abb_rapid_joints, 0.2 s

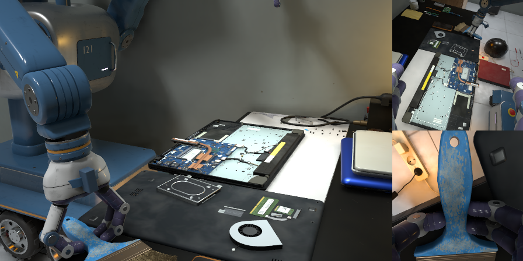R joints 130 43 64 -25 -54 -92, 576 -554 1, 12 3 -99, 36 93 7, 21, tips 0 -21 129, 12 18 131, -12 16 131. L joints 150 2 66 54 -82 5, 614 52 365, 9 -82 -57, -98 -18 11, 126, tips 0 75 145, 12 -74 147, -12 -74 147. Torso joints 188. Camera 936 -958 349, -40 86 -31, 91 42 -1
T_ROB_R: MoveAbsJ [129.8,43.4,64.1,-24.9,-54.0,-91.9], vmax, fine, tool0;
T_ROB_R: g_MoveTo 20.8;
T_ROB_R: Set_thumb [0.0,-20.9,129.3];
T_ROB_R: Set_index [11.5,17.6,130.6];
T_ROB_R: Set_middle [-11.5,16.3,130.9];
T_ROB_L: MoveAbsJ [149.9,2.1,66.0,53.9,-81.7,4.6], vmax, fine, tool0;
T_ROB_L: g_MoveTo 126.1;
T_ROB_L: Set_thumb [0.0,75.1,145.4];
T_ROB_L: Set_index [11.5,-74.1,146.5];
T_ROB_L: Set_middle [-11.5,-74.1,146.5];
Set_torso [187.6];

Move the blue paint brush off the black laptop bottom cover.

T_ROB_R: MoveAbsJ [129.9,43.5,64.3,-24.9,-53.9,-91.8], vmax, fine, tool0;
T_ROB_R: g_MoveTo 6.2;
T_ROB_R: Set_thumb [0.0,-12.9,125.3];
T_ROB_R: Set_index [11.5,10.6,127.6];
T_ROB_R: Set_middle [-11.5,9.2,126.9];
